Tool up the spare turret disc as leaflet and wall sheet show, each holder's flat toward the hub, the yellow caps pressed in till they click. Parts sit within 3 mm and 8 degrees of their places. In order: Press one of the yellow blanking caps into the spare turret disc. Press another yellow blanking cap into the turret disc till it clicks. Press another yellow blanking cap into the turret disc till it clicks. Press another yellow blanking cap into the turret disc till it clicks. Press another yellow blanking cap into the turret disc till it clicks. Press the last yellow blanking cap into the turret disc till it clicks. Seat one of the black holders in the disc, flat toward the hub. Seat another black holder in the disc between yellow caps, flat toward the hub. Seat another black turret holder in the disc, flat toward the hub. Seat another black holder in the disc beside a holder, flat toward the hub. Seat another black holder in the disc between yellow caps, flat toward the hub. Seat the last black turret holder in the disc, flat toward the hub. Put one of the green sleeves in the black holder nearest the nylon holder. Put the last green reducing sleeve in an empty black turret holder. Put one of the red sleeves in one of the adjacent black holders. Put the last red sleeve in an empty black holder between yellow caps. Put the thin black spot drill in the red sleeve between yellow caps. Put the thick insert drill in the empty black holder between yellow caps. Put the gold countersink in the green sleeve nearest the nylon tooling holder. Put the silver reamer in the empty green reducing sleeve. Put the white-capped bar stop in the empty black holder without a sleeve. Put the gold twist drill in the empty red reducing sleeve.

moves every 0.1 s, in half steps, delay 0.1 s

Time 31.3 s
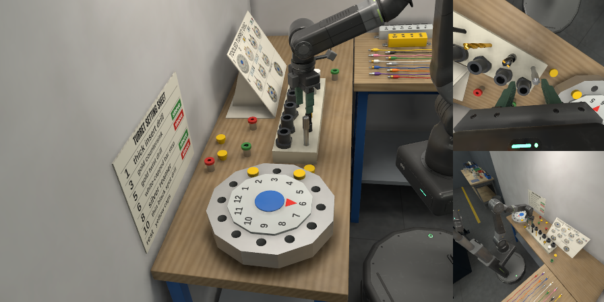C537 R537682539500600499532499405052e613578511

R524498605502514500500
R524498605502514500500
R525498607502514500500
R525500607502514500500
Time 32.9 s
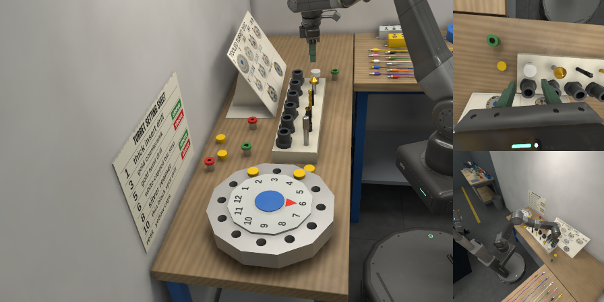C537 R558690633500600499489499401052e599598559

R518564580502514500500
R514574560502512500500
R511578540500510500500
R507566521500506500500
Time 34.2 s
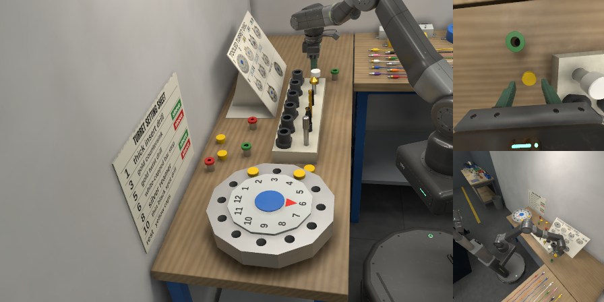C537 R562714651500600500477500403052e595613574

hold
hold
R502516498
R501532496
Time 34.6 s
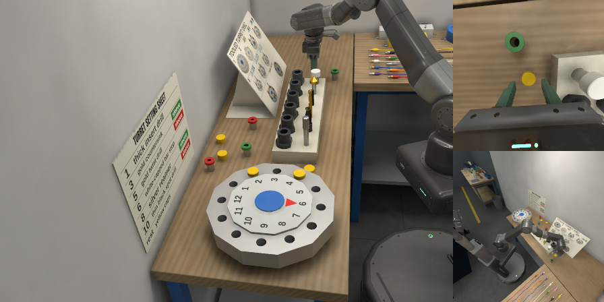C537 R562715650500600500477500403052e594613575

R501534496500500498500
R500524498502500500466
R500516498
R502506498500500500500
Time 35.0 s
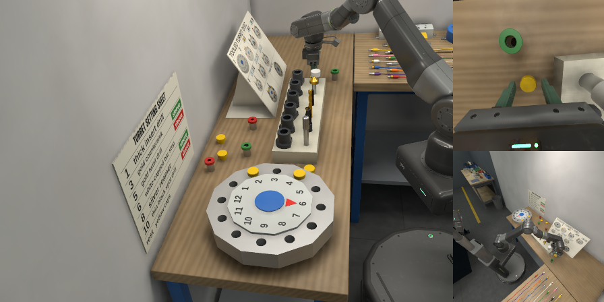C537 R562722650500600500477500403046e593616576

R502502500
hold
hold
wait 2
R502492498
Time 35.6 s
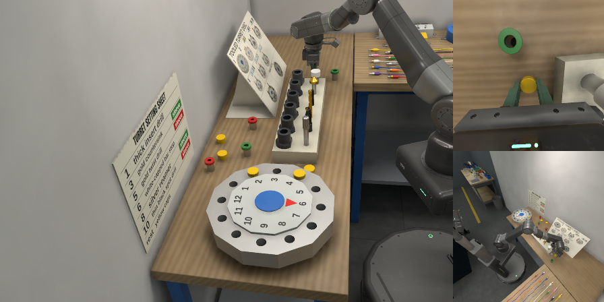C537 R562722650500600500477500403032e593616576

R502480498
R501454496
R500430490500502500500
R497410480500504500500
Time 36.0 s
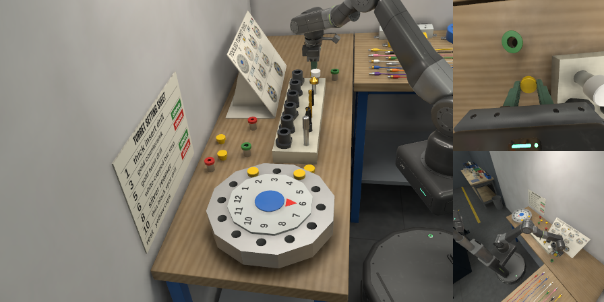C537 R562713649500600500476500403033e595612573

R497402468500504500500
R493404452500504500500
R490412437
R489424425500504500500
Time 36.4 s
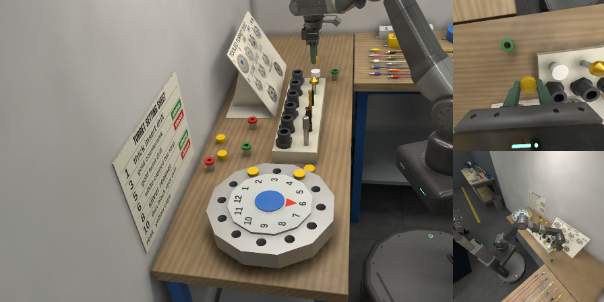C537 R560692640500600500473500404032e599600562

R489434416498504500500
R487444409498504498500
R484454403500504498500
R483464399500504500500
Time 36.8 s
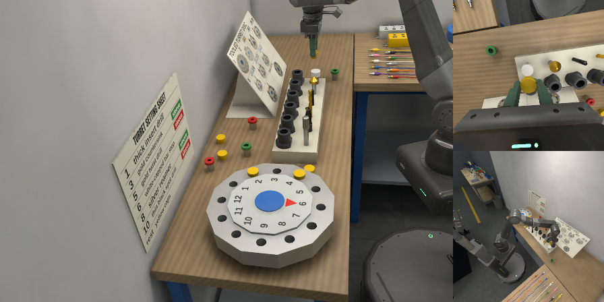C537 R557680620501600500470501405032e603589546

R484470397498504500500
R484476395498504500500
R484480395500504500500
R484484395500504500500
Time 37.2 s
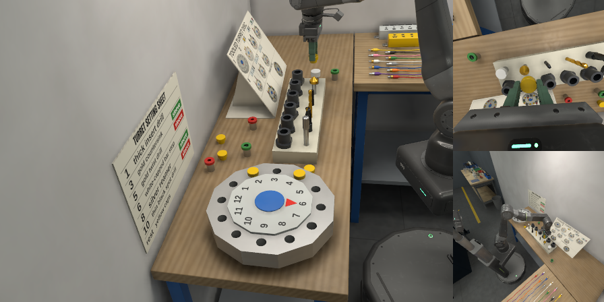C537 R553674597500600501467501406032e609582531

R484488393498504500500
R484492393498504500500
R484496393498504500500
R484498393498504500500
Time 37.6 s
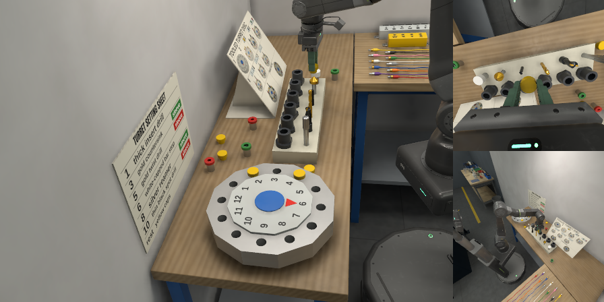C537 R549673574500600500464500407032e615578520

R482500393500504500500
R482502393500504500500
R484504393498504500500
R484506393498504500500
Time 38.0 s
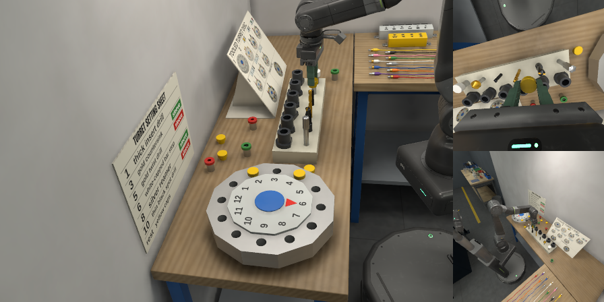C537 R545673550501600501461501408032e620576512

R484508393498504500500
R482508393498504500500
R482508393498504500500
R482508393498504500500
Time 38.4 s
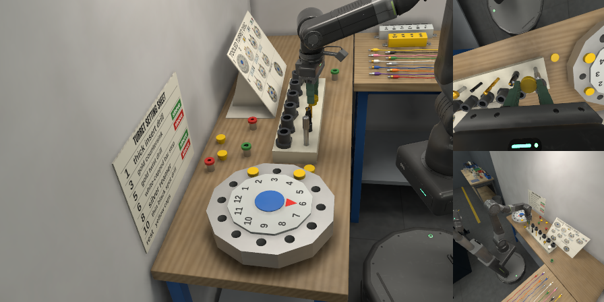C537 R541676524501600500458501409032e621576506

R484508395498504500500
R484508395498504500500
R482508393498504500500
R480508394500504500500
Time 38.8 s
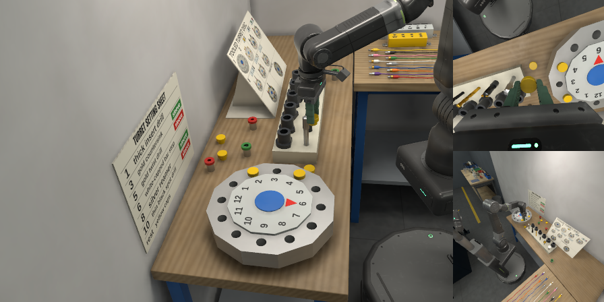C537 R538677503501600500455501411032e619576501

R482510393500504500500
R482510393498504500500
R482508393498504500500
R482510395498504500500
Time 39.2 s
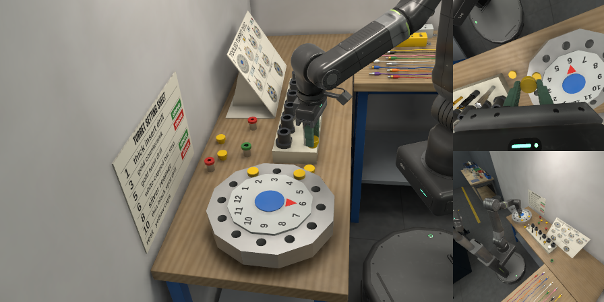C537 R534679480501600501452501412032e614578494

R480514396498504500500
R480518396498504500500
R482522395498504500500
R483530399498504500500
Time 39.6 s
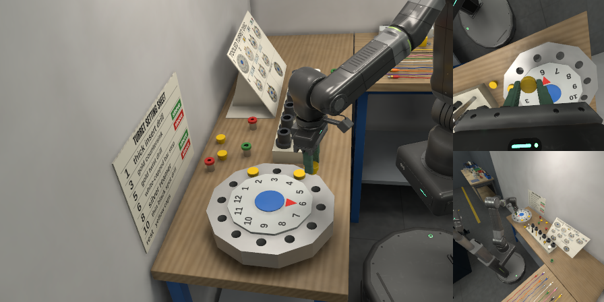C537 R530683457501600501450501414032e606582484

R484540405498504500500
R486552419
R490558437498502502500
R493556463498502502500
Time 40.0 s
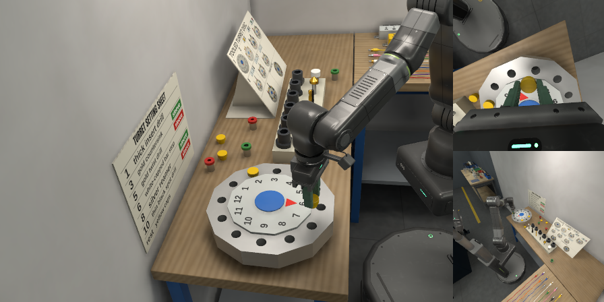C537 R526694438501600500447501415032e598589473

R496544484
R499524496
hold
hold
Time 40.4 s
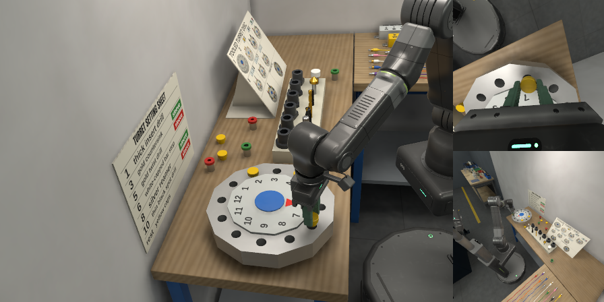C537 R526701436500600500447500415032e595591470

hold
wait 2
R503498505
hold
hold
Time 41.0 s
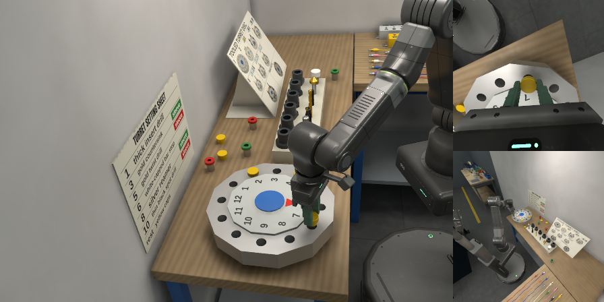C537 R526701436500600500447500415032e596591470

hold
R500506502500502500500
R501514504
R501516504
R502516502
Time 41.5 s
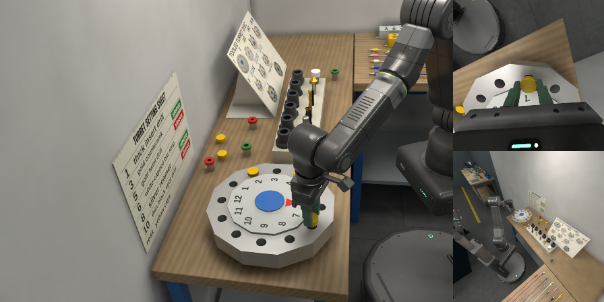C537 R526703437500600500446500416032e594592469

R502518502
R502520502
R500520502
R502518502
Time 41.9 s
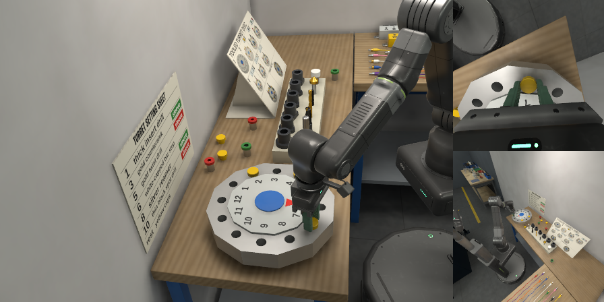C537 R526707437500600500447500416032e593593468

R500520502
hold
hold
R503508503
R503498503
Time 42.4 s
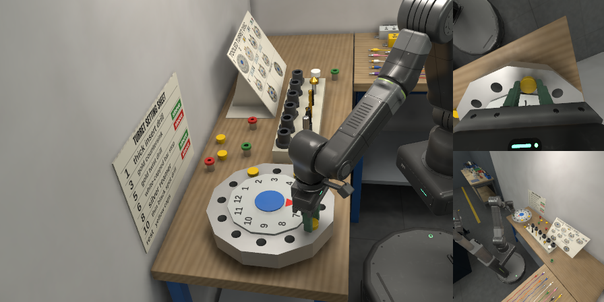C537 R526707437500600500447500415032e593593468

R503496503
hold
hold
R501498504500500500513
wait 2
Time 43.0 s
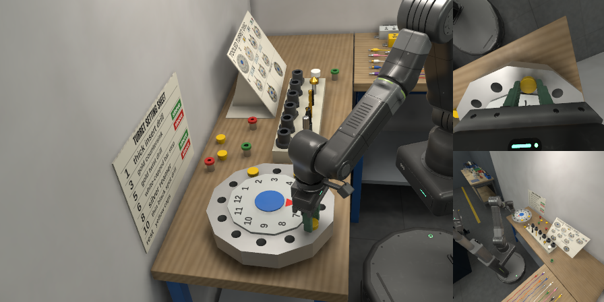C537 R526707437500600500447500415032e593593468

hold
hold
hold
R502496500
R502494500
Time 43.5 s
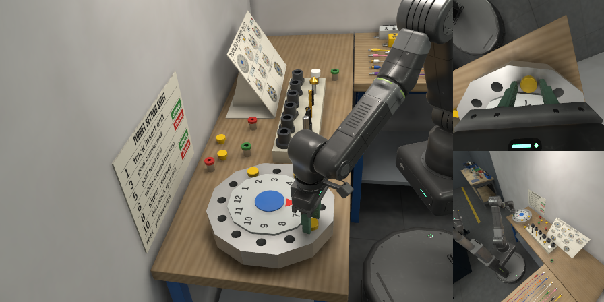C537 R526707437500600500446500416045e593593468

R502486502
R499474506
R488464529
R476464557500498502507
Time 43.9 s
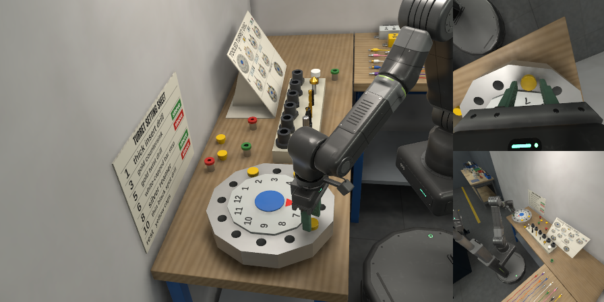C537 R525703438500600500447500415045e594591471

R463474580500496502500
R458488592502496502500
R455498597503496503500
R455502599501496504500
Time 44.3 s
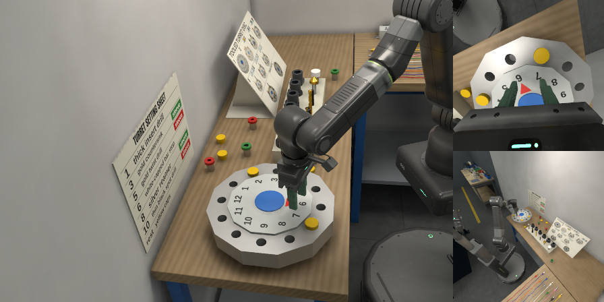C537 R517698455499600501449500414052e591590479

R455502601501496504500
R453502599503496505500
R453502597
R455502597503496503500
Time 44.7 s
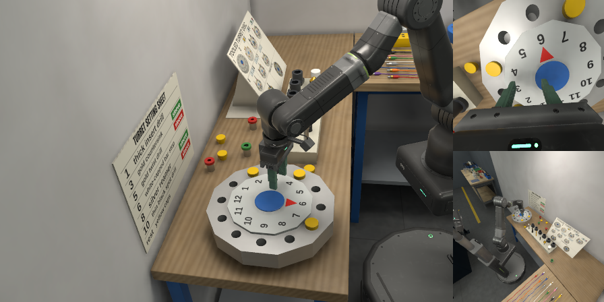C537 R506699477496600502451499413052e585592487

R455502599503496503500
R455502599503496503500
R455502597501496504500
R455502597501496504500
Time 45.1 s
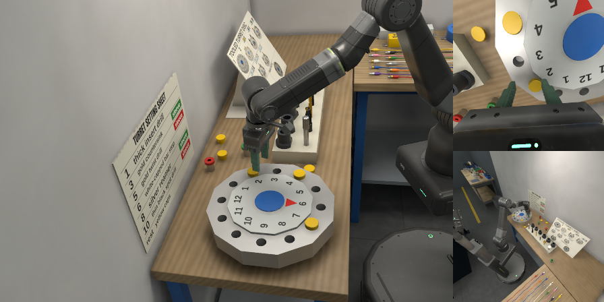C537 R495700499494600503454500411052e578595496

R455502597503496503500
R455502597503496505500
R455502597
R455504597503496503500
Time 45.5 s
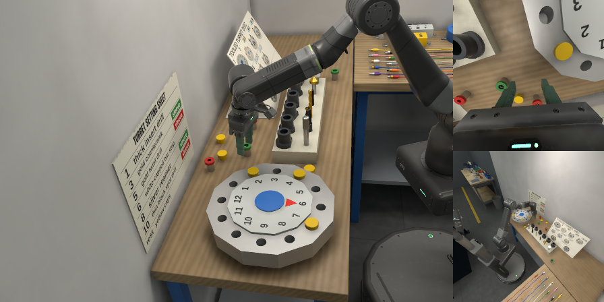C537 R484701523491600503457499410052e570601505

R455504597503496503500
R455504597503496503500
R454510595503496505500
R456518592
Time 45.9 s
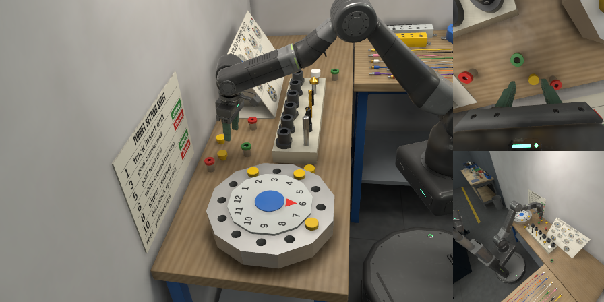C537 R473703545488599505460500408052e562610515

R460528585503498503500
R467536571503496503500
R480540546
R491538523
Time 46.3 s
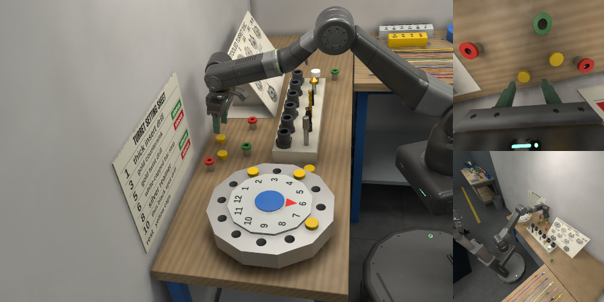C537 R465710560487599505462500408052e554621524

R497522507
hold
hold
hold
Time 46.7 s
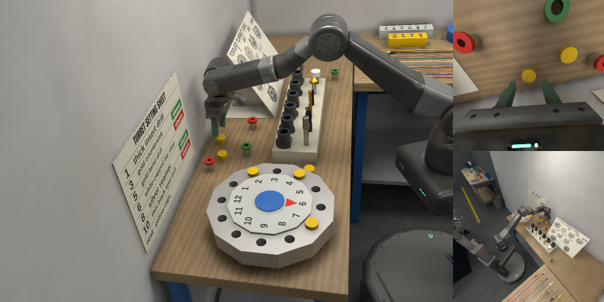C537 R465713561487599506462500408052e553623524

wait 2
R503498495
hold
R503498495
R503498497
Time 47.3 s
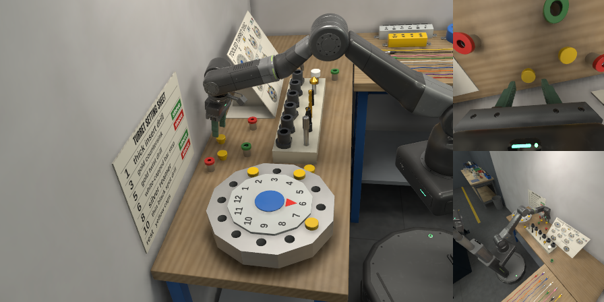C537 R465713561487599506462500408052e553623524

hold
hold
R504514499
R506530499500500502500
R506534499
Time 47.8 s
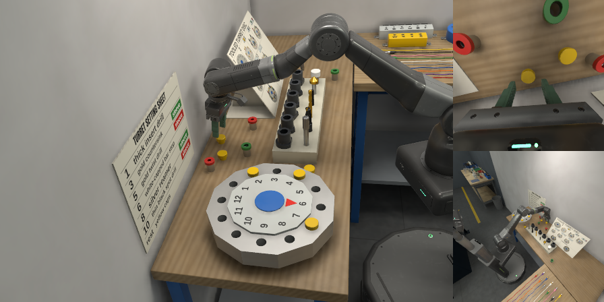C537 R465717561486599506462500408052e552624524

R503526497500500500466
R502516498
R502506498
R502500500
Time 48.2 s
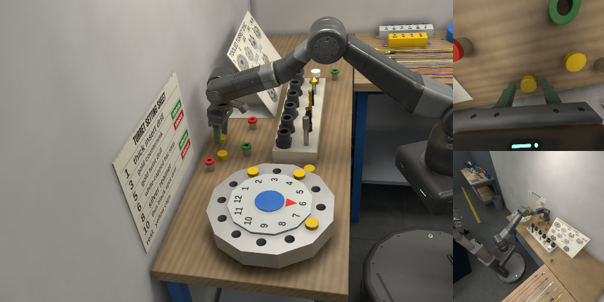C537 R465721561486599506462500408052e551625524

hold
hold
hold
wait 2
R502490498
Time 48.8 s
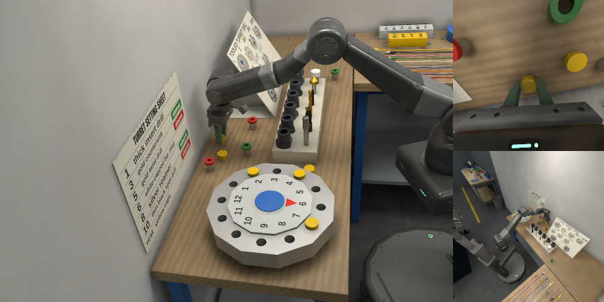C537 R465721561486599506462500408032e551625524

R503478495
R507464478500504500500
R512452456498510500500
R516452429498518500500
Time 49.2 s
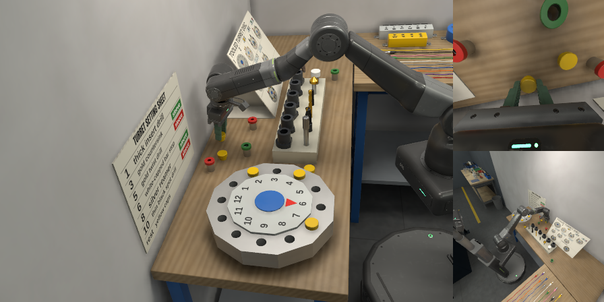C537 R466715556486599506458500409032e554620522

R521458411500524498500
R522464400500526498500
R522468400498526498500
R522470400498526498500
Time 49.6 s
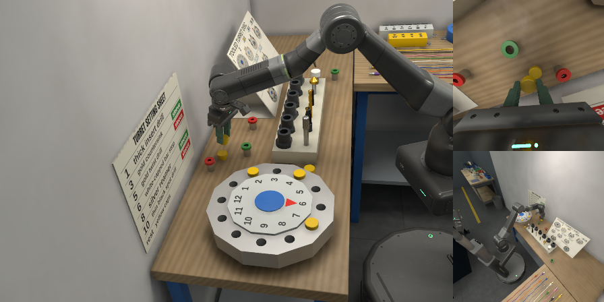C537 R471707536488599507442499419032e560611510

R524470400500524498500
R524470400500524498500
R522470400498526500500
R522470400500526500500
